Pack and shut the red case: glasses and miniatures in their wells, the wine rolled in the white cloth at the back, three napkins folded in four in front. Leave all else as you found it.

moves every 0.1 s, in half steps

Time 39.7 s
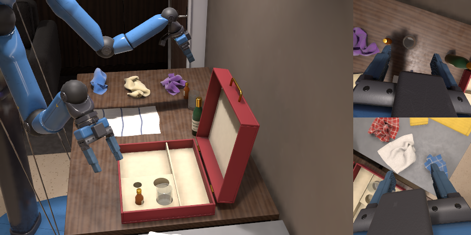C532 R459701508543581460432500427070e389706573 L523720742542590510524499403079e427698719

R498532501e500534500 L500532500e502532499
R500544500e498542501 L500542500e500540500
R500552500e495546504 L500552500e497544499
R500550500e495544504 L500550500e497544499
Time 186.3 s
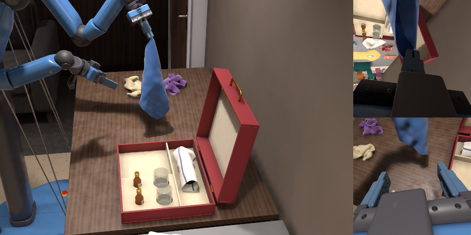C532 R438715668565561544556500417094e322693626 L480676695547577457585473544002e399689732

hold
hold
hold
hold
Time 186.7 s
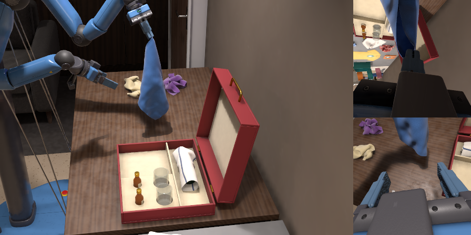C532 R438715668565561544556500417094e322693626 L480676695547577457585473544002e399689732

hold
hold
hold
hold
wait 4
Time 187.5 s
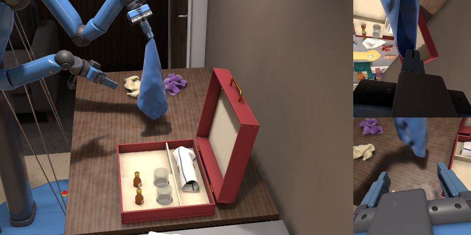C532 R438715668565561544556500417094e322693626 L480676695547577457585473544002e399689732

hold
hold
hold
hold
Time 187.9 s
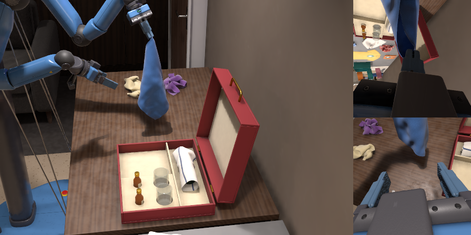C532 R438715668565561544556500417094e322693626 L480676695547577457585473544002e399689732

hold
hold
hold
hold
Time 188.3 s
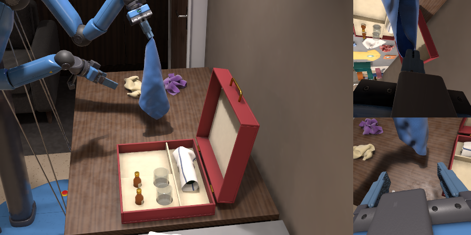C532 R438715668565561544556500417094e322693626 L480676695547577457585473544002e399689732

hold
hold
hold
hold
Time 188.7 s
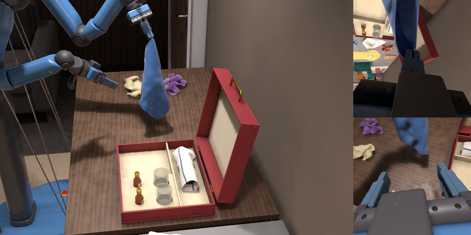C532 R438715668565561544556500417094e322693626 L480676695547577457585473544002e399689732

hold
hold
hold
hold
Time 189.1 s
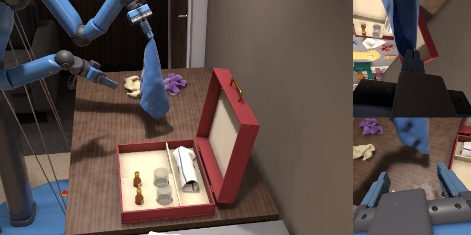C532 R438715668565561544556500417094e322693626 L480676695547577457585473544002e399689732

hold
hold
hold
hold
hold
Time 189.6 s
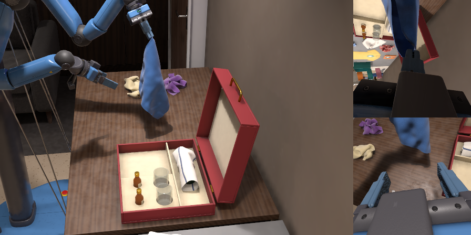C532 R438715668565561544556500417094e322693626 L480676695547577457585473544002e399689732

L499502503505500496500
L498502507510500494500
L497504510516500492500
L498506511520500490500
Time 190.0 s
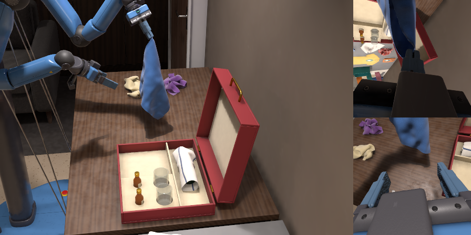C532 R438715668565561544556500417094e322693626 L479677696550578462584466542002e397690731

L499506513524500489500
L499504513524500489500
L499506513524500489500
L499506513524500489500
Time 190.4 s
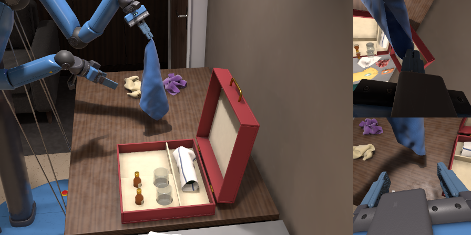C532 R438715668565561544556500417094e322693626 L479679699556579476581453534002e395691729

L499504513524500489500
L498504511523502487500
L499504513523502487500
L499504513524500489500
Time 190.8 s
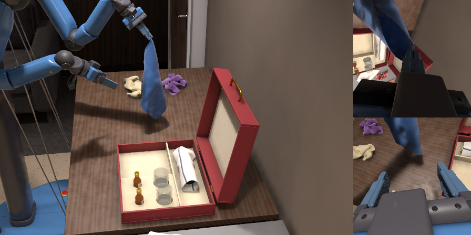C532 R438715668565561544556500417094e322693626 L479680702563577489576440524002e390693727

L499504513524500489500
L498504511522500489500
L500504511523500493500
L499504509523502498500
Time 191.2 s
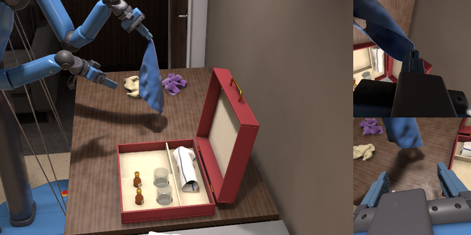C532 R438715668565561544556500417094e322693626 L479681705569573502572432512002e387695726

L499506509522502502500
L499506509524502508500
L499504509525500510500
L499504509523500510500
